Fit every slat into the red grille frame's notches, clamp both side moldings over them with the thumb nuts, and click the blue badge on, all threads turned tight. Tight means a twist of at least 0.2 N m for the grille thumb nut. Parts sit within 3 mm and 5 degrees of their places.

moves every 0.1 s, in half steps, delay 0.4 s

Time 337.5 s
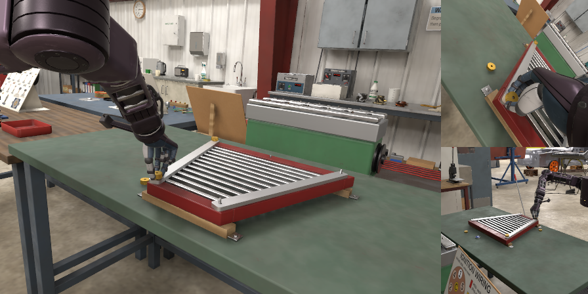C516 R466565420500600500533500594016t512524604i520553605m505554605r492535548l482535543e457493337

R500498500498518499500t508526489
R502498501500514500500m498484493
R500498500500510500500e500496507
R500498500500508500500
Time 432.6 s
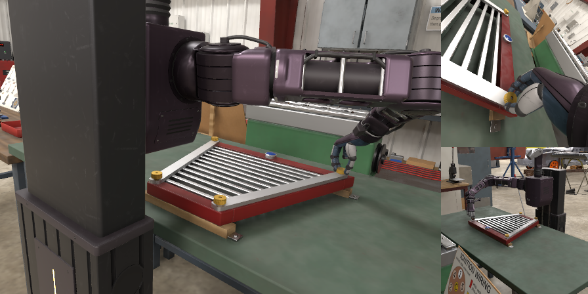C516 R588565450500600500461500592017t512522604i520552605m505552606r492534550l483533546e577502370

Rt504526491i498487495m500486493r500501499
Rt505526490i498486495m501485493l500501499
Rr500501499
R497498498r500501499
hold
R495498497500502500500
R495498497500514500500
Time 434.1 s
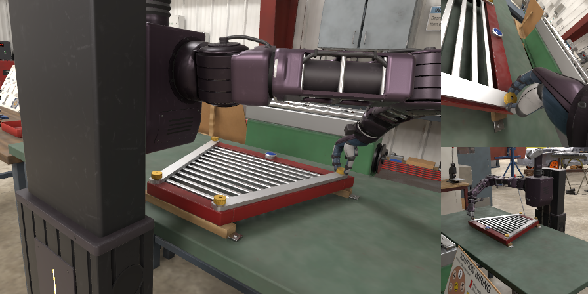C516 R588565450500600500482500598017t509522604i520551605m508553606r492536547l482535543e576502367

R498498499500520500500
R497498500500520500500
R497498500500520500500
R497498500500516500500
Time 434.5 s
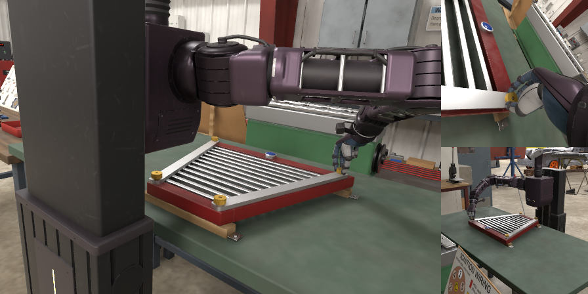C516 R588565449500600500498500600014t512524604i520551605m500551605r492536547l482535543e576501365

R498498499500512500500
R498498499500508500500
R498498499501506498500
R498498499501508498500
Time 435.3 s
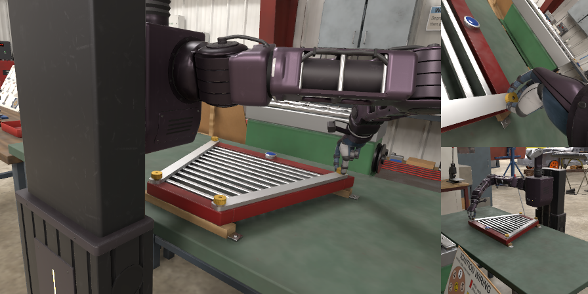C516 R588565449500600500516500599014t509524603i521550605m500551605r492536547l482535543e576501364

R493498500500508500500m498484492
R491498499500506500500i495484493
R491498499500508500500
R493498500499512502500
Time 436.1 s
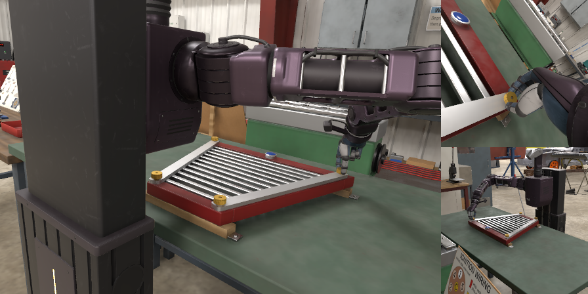C516 R589565450500600500527500596016t510523604i519553605m504552605r492536547l482535543e576501363

R493498500500520500500t511525490
R493498500500516500500
R493498500497510500500t514526490
R494498498497508500500
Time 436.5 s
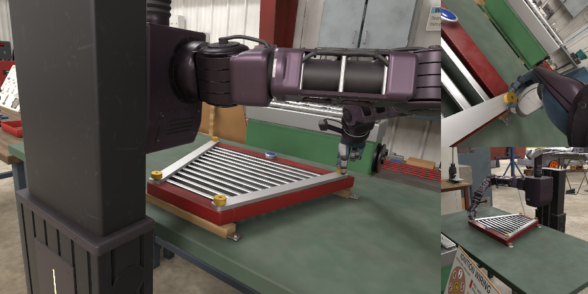C516 R589565450500600500539500592016t509524603i520552605m505552605r492536547l482535543e576501364

R494498498500508500500
R494498498500508500500
R494498498500508500500t516526489m499483491
R493498500500508500500
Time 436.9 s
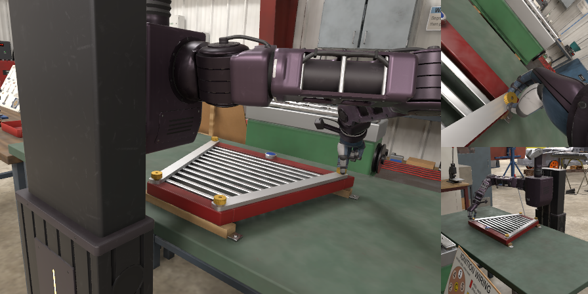C516 R589565450500600500547500588016t508523603i520551605m505552606r492536547l482535543e576502364

R493498500500508500500
R490498500499506502500
R490498500499506502500t516527489
R490498500500508500500
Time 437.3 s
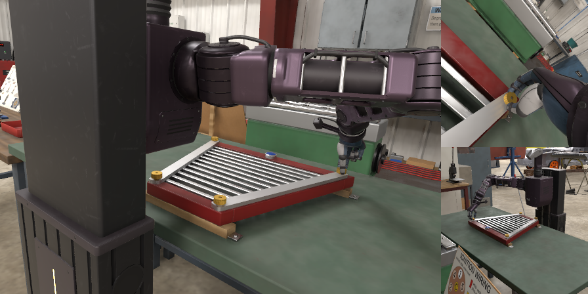C516 R589565450500600500551500586016t508523603i520551605m508552605r492536547l482535543e576502365

R490498500500508500500
R490498500500512500500
R490498500500516500500t517527489m495482490
R490498500500516500500
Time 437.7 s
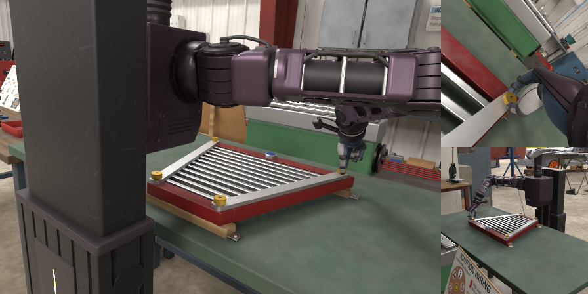C516 R589565450500600500555500584016t509523604i520551605m509552605r492536547l482535543e576502365

R490498500500512500500
R496498499500500500500
hold
hold
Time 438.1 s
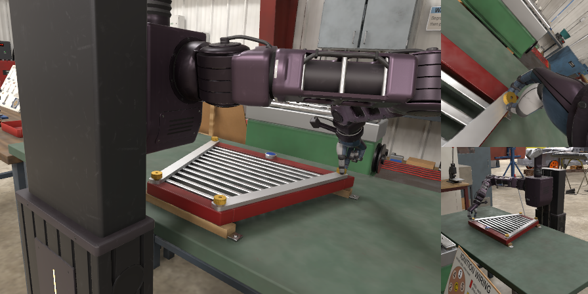C516 R589565450501600500562500579016t508523604i520551605m508552605r492536547l482535543e576502366

hold
hold
R497498500500500500500
hold
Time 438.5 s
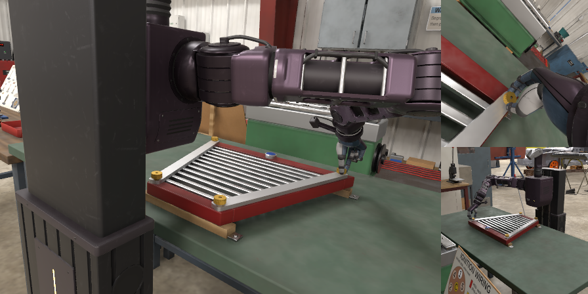C516 R589565450501600500562499578016t509523604i520551605m506552605r492536547l482535543e576502366

hold
hold
hold
R497498500500500500500
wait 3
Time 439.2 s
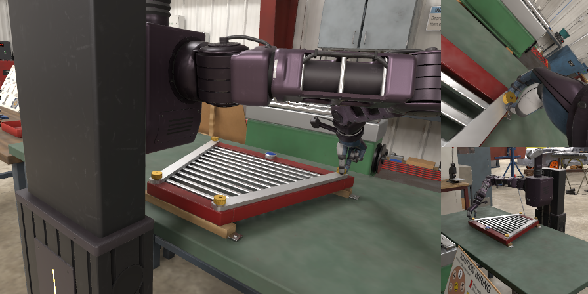C516 R589565449501600500561499579016t509523604i520551605m506551605r492536547l482535543e576502366

Rt511519494i498490496m499489495
Rt503504499i499498499m500497499
Rt500498500i500502500m500501500
Rt500497500i500504500m500504500
Rt502494500i500507500m500508500r500500501l500500501
Rt503482500i500520500m500521499r500500503l500500502
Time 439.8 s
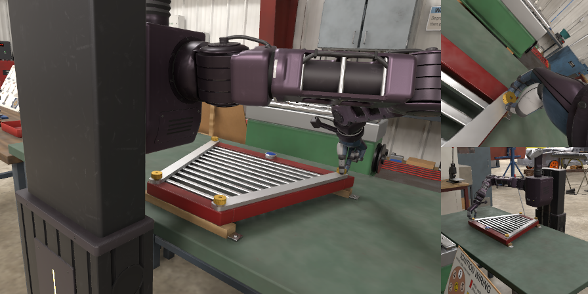C516 R589565449500600500561500579016t510522604i521552605m506551605r492536547l482535543e576502366

Rt503484500i500517500m499518500r500499503l500499502
Rt502491500m499512500r500498506l501498505
Ri499503500m499503500r500500503
Rr500500503l500500503
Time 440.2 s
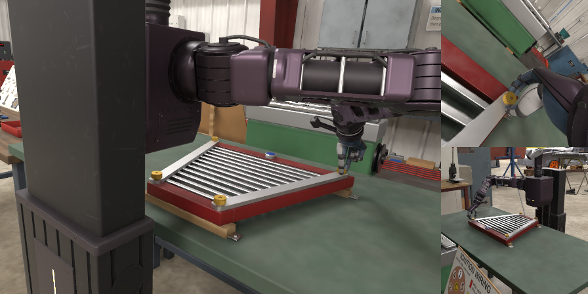C516 R589565450500600500561500579027t510518604i521557605m506557605r492536547l482535543e576502366

Rr500500502l500500502
R496496499500502500500r500499503
R494490501r500500502
R496476499500502500500r500500501
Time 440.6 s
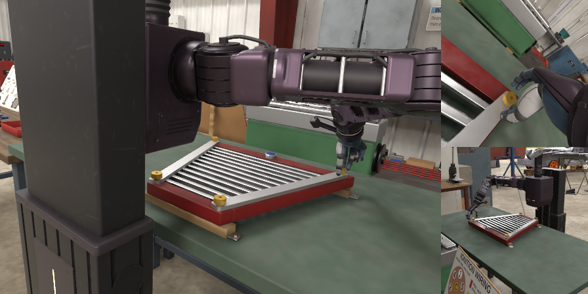C516 R589565449500600500561500579054t512506604i520572605m505572605r492535553l482533548e576502366

R494458498
R482434495
R466416489
R449406482
R439408475
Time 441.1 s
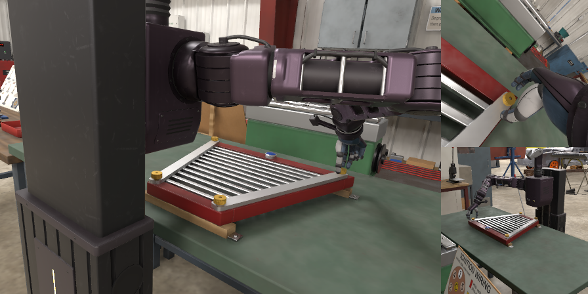C516 R589563449500600500562500578053t512506604i520572605m505572605r492534555l482533550e576502365

R437414475
R442424479
R455442484497500500500
R471462489
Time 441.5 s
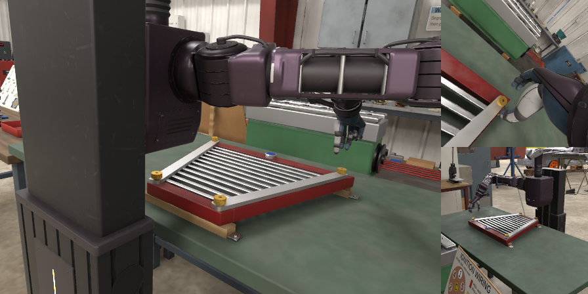C516 R583547447500600501563499578053t512506604i520572606m505572605r492534555l482533550e575499361

R485482497
hold
hold
hold
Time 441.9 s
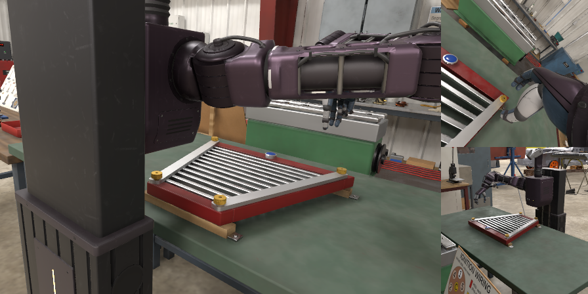C516 R572532442501600500563499578053t512506604i520572606m505572605r492534555l482533550e573495358

R497500500
hold
hold
hold
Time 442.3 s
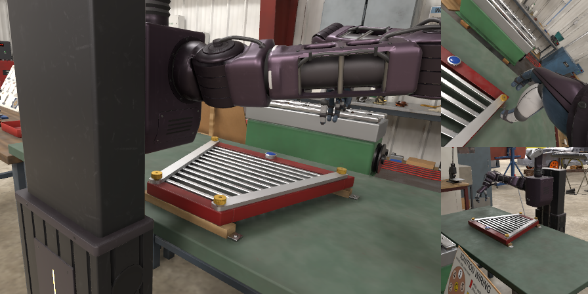C516 R570530442500600500563500578053t512506604i520572606m505572605r492534555l482533550e573495359

hold
hold
hold
hold
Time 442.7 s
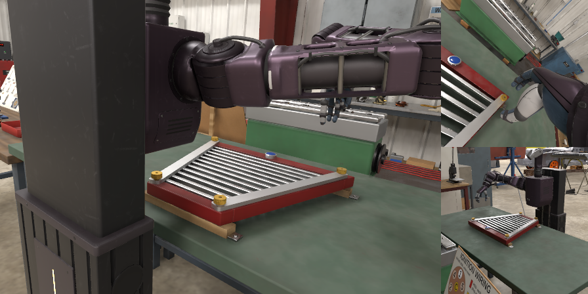C516 R570530442500600500563500578053t512506604i520572606m505572605r492534555l482533550e573495359

hold
hold
hold
hold
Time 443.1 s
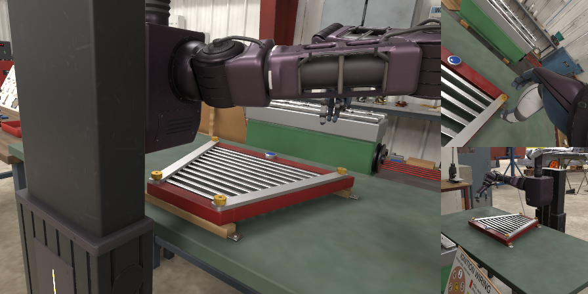C516 R570530442500600500563500578053t512506604i520572606m505572605r492534555l482533550e573495359

done
